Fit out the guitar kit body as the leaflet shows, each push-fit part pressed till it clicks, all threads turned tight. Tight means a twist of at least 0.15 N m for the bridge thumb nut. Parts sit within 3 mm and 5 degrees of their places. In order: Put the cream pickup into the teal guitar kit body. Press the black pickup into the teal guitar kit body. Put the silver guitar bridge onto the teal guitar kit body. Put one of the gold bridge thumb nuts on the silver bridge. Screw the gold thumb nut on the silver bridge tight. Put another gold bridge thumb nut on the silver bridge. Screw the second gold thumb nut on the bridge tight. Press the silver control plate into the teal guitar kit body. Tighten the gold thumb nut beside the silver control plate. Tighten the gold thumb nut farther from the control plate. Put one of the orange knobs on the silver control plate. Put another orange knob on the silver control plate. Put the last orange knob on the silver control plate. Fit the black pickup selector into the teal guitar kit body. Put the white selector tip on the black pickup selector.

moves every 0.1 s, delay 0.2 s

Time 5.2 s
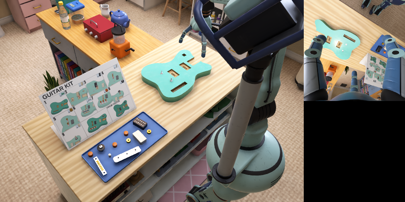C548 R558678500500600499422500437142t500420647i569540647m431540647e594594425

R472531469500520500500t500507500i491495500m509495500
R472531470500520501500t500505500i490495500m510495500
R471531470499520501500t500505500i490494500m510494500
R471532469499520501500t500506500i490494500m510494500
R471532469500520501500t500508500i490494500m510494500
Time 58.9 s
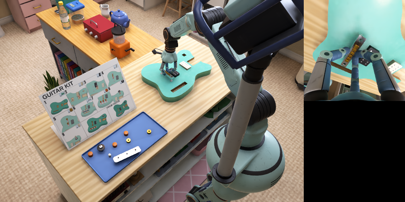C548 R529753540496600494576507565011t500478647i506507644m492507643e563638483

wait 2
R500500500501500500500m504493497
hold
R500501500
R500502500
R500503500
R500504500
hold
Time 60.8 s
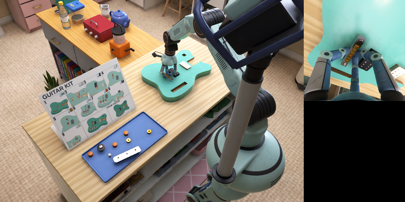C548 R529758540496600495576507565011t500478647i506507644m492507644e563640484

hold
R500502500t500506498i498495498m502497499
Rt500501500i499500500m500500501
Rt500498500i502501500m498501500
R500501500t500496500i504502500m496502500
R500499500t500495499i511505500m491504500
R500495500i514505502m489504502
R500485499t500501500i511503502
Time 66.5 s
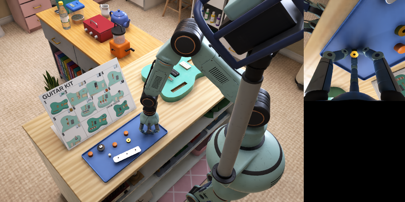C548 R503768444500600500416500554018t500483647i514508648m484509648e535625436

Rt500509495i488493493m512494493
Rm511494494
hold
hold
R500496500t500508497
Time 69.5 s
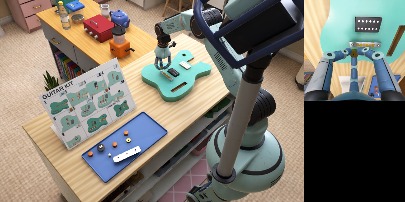C548 R521747545500600499522499402016t500484646i513508647m485508646e559639481

R500504500
hold
hold
hold
R500503500
R500505500
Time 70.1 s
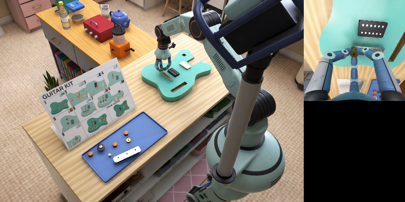C548 R521750546500600500524500403016t500484646i514508647m485508646e559642483

R500505500
R500503500
hold
hold
hold
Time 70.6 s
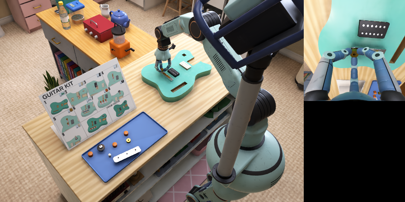C548 R521752546500600500524500403016t500484646i514508647m485508646e558643483

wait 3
R500501500
R500502500
R500503500
R500503500
R500503500
R500502500
hold
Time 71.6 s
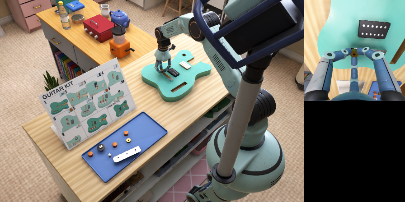C548 R521753546500600500524500403016t500484646i514508647m485508646e558644484

hold
R500501500500522500500
R500501499500545501500
R500501499500554501500
R500501500499555500500
R500501500499555500500
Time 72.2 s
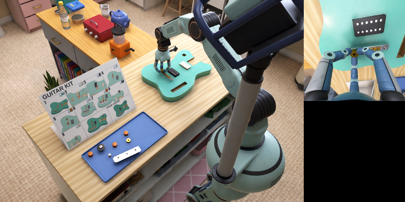C548 R521754546500600500493500400016t500484646i514507647m486508646e558644484

R500501500500556500500
R500501499500555500500
R500501500500554500500
R500501500500555500500
R500501500500555500500
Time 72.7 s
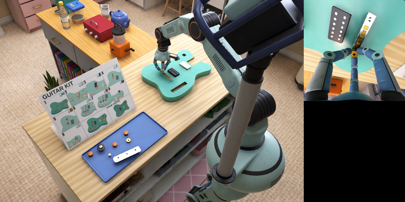C548 R521754546500600500411500455016t500484646i514507647m486508646e558644484

R500501500499555501500
R499501500500555501500
R500501500500555500500i489495494m509494495
R500501500500555500500
R500501500500555500500
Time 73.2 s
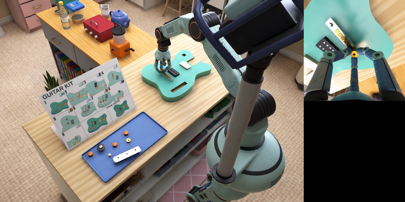C548 R521754546500600500415500553016t500484646i514507647m486508646e558644484

R500501500500556501500
R500501500500555501500
R500501501500554500500
R500501501500555500500
R500501500500555501500
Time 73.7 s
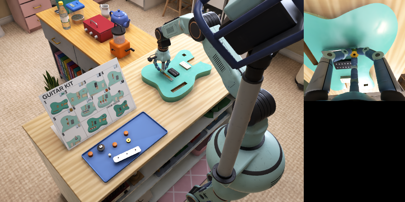C548 R521754546500600500502500600016t500484646i514508647m486508646e558644484

R500501500500554501500
R500501501500555500500
R500501500500555500500
R500501500500555500500
R501501500500554500500
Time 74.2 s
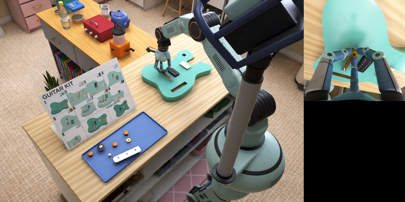C548 R521754546500600500587500550016t500484646i514508646m485508646e558644484

R501501500500555500500
R500501500500555500500
R500501500500551500500
R501501500500532500500
R501501500500512500500
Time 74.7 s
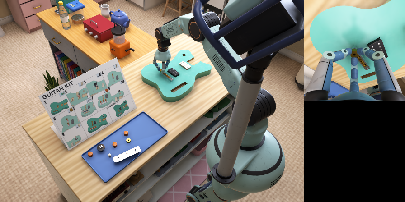C548 R521754546500600500588500452016t500484646i514508646m486508646e558644484

hold
hold
R500501500500496500500t500507497i492496497m507495497
R500501500500490500500t500502499i497499499m502498499
R500501500500473500500t500499500i501500500m499501500
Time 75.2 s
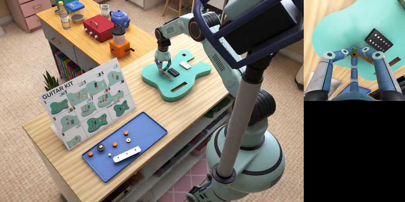C548 R521754546500600500570500428016t500484646i514508646m485508646e558644484

R500500500500455500500t500497500i503501500m498502500
R500500499500446500500t500497500i504501500m498502500
R500499499500444500500
R499499500500445500500t500499500
R499499500500445500500t500499500i501501500m499501500
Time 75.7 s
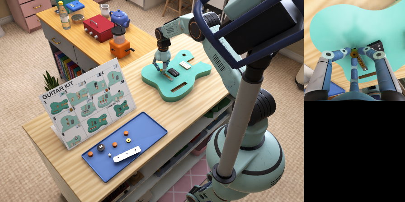C548 R521754546500600500598500480022t500481646i516509647m483509646e558644484

R500500500500445500500
R500500500501445500500t500499500
R500500500501446500500
R500499500500446500500
R501500500500445500500
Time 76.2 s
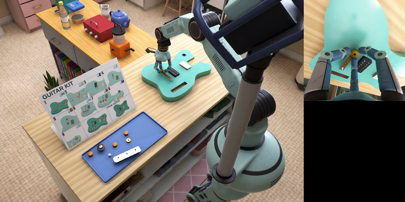C548 R521754546500600500567500574025t500479646i518510647m482510647e558644484

R501500501500445500500
R500500501500445500500
R500500500500446500500
R500500500501446500500
R501500500501445500500
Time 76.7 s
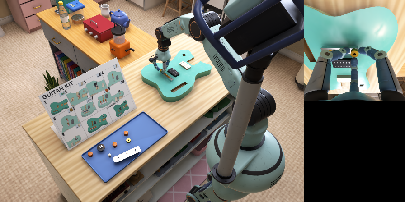C548 R521753546499600500472500596026t500479646i518510647m482510647e558644484

R500500500500445499500
R500500501500446499500
R500501501501445500500
R500501500501446500500
R500500500500446500500
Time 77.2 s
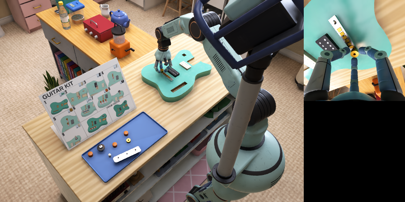C548 R521753546500600500403500525026t500479646i518510647m482510647e558644484

R500500500500445499500
R500500500501445499500
R499500500501445500500
R499500500500445500500
R500501500500446500500
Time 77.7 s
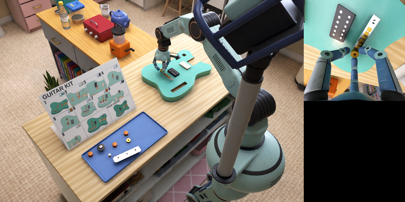C548 R521754546500600500428500430026t500479646i518510647m482510647e558644484

R500501500500445500500
R500500500501449500500
R500500500501468500500
R500500500500489500500
R500500500500498500500
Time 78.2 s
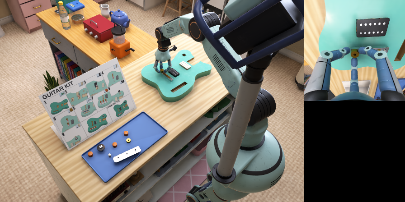C548 R521754546499600500521500402026t500479646i518510647m482510647e558644484

R500500500
Rt500505500i495497500m504498500
hold
Rt500505500i495497500m504498500
Rt500505500i499500499m505497500
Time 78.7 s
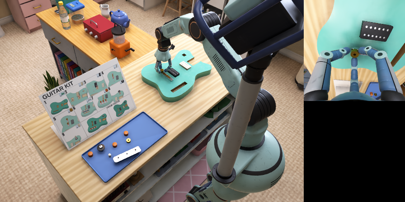C548 R521754546499600500531500405024t500480646i517510647m482510647e558644484

Rt500502499i496498498m503498498
Rt500505497i490494495m508495495
Rt500507496i487493494m510494494
Ri488493494
R499500500500504500500
R499500500500523500500i489494495
R500500500500544500500i488494494
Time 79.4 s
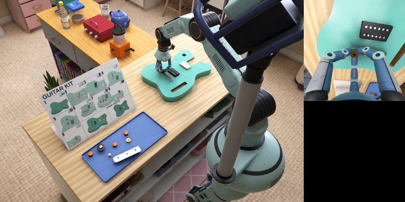C548 R521754546499600500531500405016t500484646i514508647m486508646e558644484

R500500500499554500500t500508496i487494493m511493494
R500500500499555500500t500507497i486498494m509493495
R500500500500555500500t500508496i485498494m511493494
R500500500500556500500t500509496i484497493m512492493
R500500500500555501500m513492493
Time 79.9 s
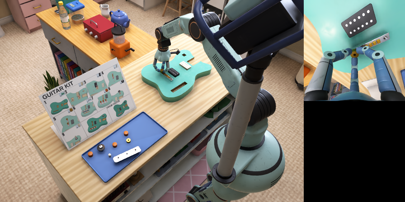C548 R521754546500600500458500409016t500485646i515505646m486509646e558644484

R500500500500556501500
R500500500499555500500
R500500500499556500500
R500500500500555500500
R500500500500555500500
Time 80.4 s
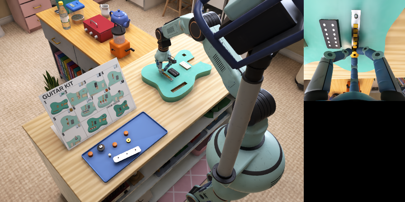C548 R521754546500600500400500491015t500485646i514506646m485508646e558644484

R500500500500556500500i484497493
R500500500500555501500
R500500500500556501500
R500500501499556500500
R500500501499555500500
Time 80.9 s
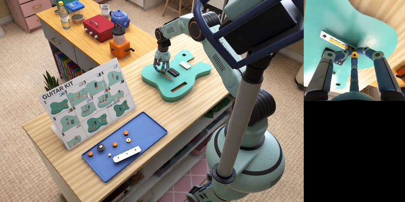C548 R521754546500600500441500581015t500485646i514507646m485508646e558644484

R500500500500555500500
R501500500500556500500
R501500500500555501500
R501500500500555501500i484498492m514492492
R500500500499555500500
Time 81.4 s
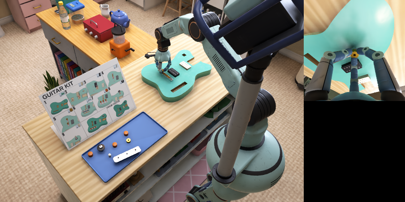C548 R521754546500600500540500592015t500485646i514507647m485508646e558644484

R500500500499555500500
R500500499500555500500i484498493m511487492
R500500499500556500500i484499493m509483492
R500499499499556501500t500510495m506480493
R500499498499555501500i487497494
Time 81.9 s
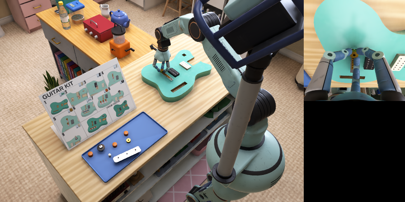C548 R521754547500600500599500513016t500485646i513507646m490515646e558644484

R499499498500552500500
R498500498500533500500i489497495m507481492
hold
hold
R497499499500500500500
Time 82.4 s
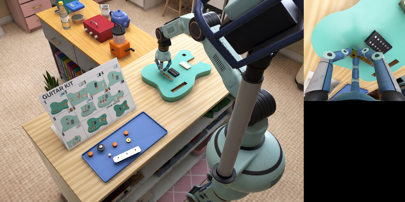C548 R521754547499600500571500430015t500484646i511509646m488512646e559644484

Ri491497495
hold
R497500499500499500500t500508496i493498496m509490494
R497500499500496500500t500503499i498499499m502495499
R497499499500490500500t500499500i501501500m499500500
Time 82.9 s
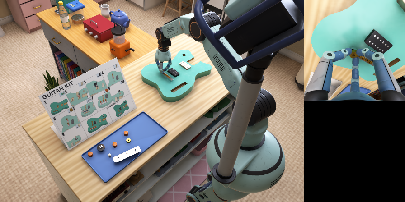C548 R521754547500600500570500429015t500484646i510509646m487511646e558644484

R497499498500473500500t500497500i502501500m497501500
R498499499500455500500t500496500i502501500m496501500
R499499499500446500500t500497500i501500499
R500500499500445500500m499500500
R500500499500445500500
